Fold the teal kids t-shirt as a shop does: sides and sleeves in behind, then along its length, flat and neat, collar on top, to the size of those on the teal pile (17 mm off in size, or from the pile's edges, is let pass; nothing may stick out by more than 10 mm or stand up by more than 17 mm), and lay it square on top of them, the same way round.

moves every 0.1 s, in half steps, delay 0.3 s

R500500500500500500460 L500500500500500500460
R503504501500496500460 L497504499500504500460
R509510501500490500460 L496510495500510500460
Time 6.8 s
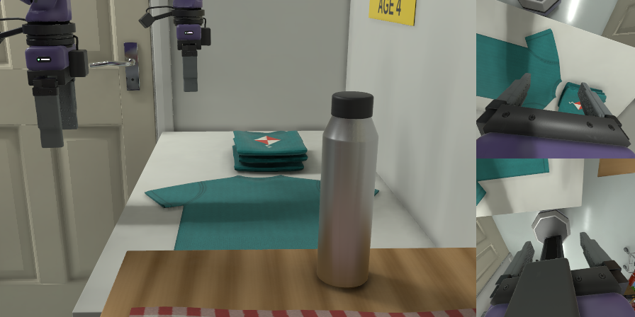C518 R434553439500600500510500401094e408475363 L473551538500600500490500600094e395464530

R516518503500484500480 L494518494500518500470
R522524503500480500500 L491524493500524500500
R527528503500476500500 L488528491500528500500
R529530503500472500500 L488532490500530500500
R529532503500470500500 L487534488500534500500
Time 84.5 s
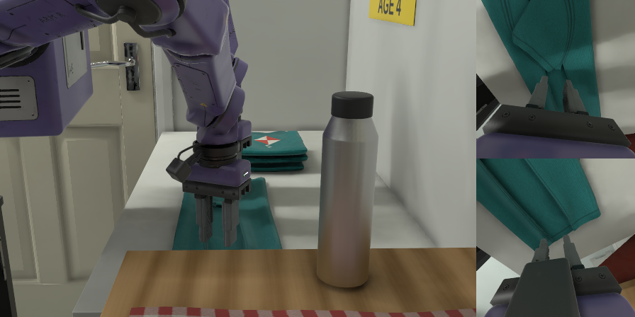C518 R490596442500600500590500457032e478495373 L492593494498600500588502453032e471476547

R480486499500546500500 L528484424500544500500
R481486500500548500500 L528486424499544498500
R481486500500546500500 L526488425499544498500
R481486500500546500500 L527490427497544499500
R481486500500546500500 L527492427497544499500
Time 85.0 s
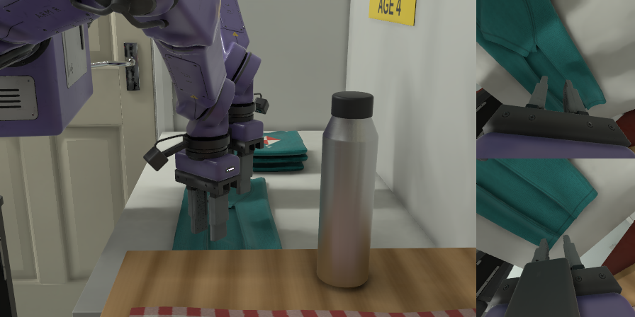C518 R487593442501600500572499431032e477493372 L498589479498600501570502428032e474482540

R481486500500544500500e491492493 L527492429497542499500e512544457
R481486500501544502500e491494493 L526494431499542498500
R483486500500542500500 L525496434500540500500
R485486499502540499500 L524496436500538500500
R485488499500538500500 L523496439500536500500
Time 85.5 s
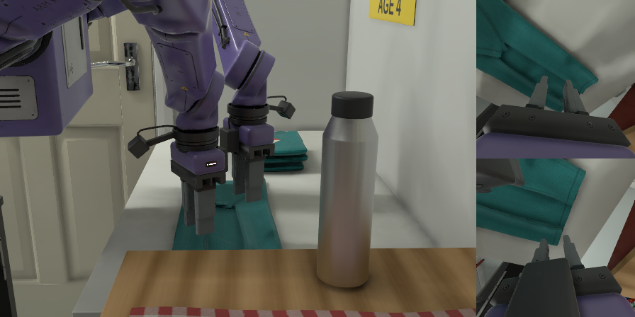C518 R483590442501600499547499412032e475490372 L503587464499600500545501411032e477489532

R485490499500536500500 L520498444499534498500
R485490501500534500500 L520498448499532498500
R487490500500532500500 L517500452499530498500
R490490501500528500500 L516498456497526499500
R489492500500524500500e496498495 L514500461499522498500
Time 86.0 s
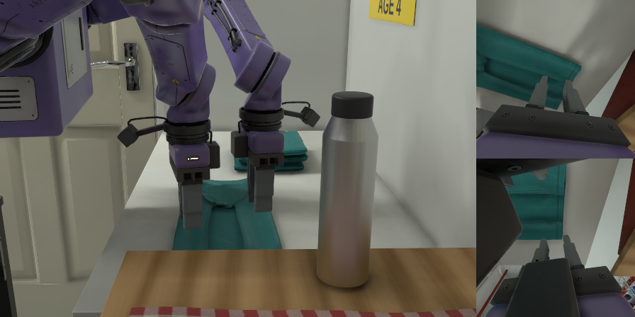C518 R480588442500600500521500402032e474488371 L508586452499600501520501402032e477497522

R492496501500516500500e498502494 L510498473499516498500
Re498504494 L505500485
hold
hold
hold
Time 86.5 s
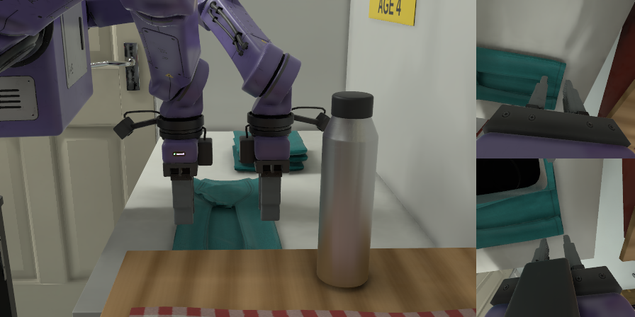C518 R478586442501600500502500400032e473486371 L511586443500600501502501400032e475503514

hold
R500504500 L500504500
R500518500e500516500 L500518500e501522502
R500536500e500536500 L500536500e501540502
R500554500e500554500 L500554500e501558502
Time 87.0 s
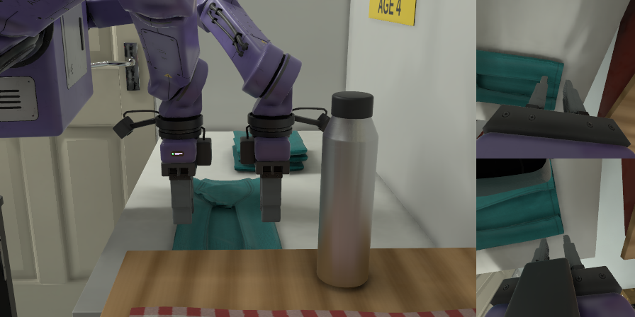C518 R477586442501600500501500400032e473487371 L511586443500600501501501400032e475503513

R500562500e500560500 L501562502e501564502
R500562500e500562500 L501562502e501564502
R500552500e497554499 L501552502e501554502
R500534500 L500534500
hold
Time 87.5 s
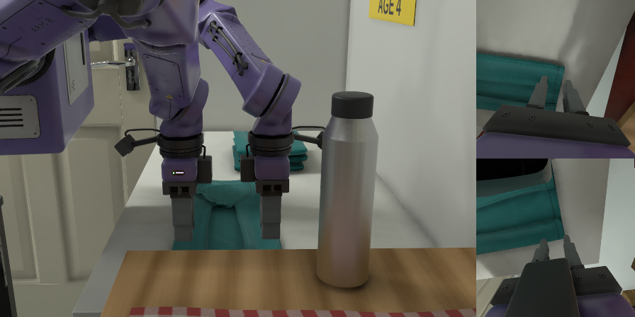C518 R478595442501600500501500400032e473493371 L511594443500600501501501400032e475511513

hold
hold
R500504500 L498506501
R500510500 L501510502
R500516500 L499516503499500503500
R497520499501500502500 L499520503
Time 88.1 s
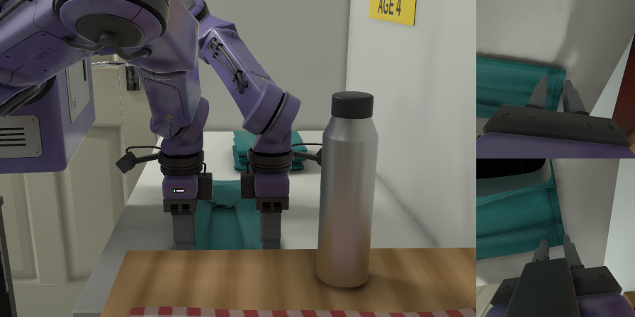C518 R478600442501600500501500400032e473500371 L511600443500600501501501400032e475518514

R497520499 L498522501
R498520501 L498522501e503522501
R498518501 L498522501e502522506
R500518500 L498518501e504526505
L501512502
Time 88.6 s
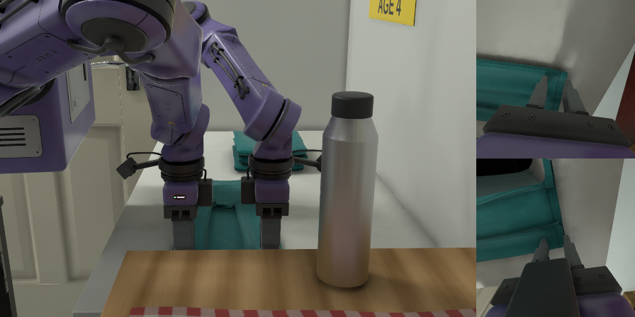C518 R477603442500600500501500400032e474502372 L511603443499600500501500400032e475519514

hold
hold
hold
hold
R500502500 L500502500
